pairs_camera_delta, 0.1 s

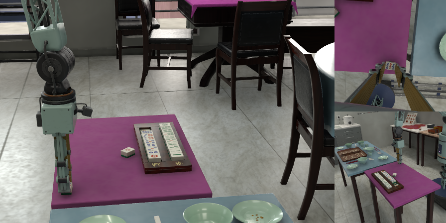R -289 194 1529, 0 94 34, 7 34 -94, 37. Base. Camera 736, 0 -94 -34

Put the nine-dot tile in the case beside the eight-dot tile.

position x=+1 y=-11 z=-4 grip=-9 | base forward=+0 left=+0 turn_left=+0.0
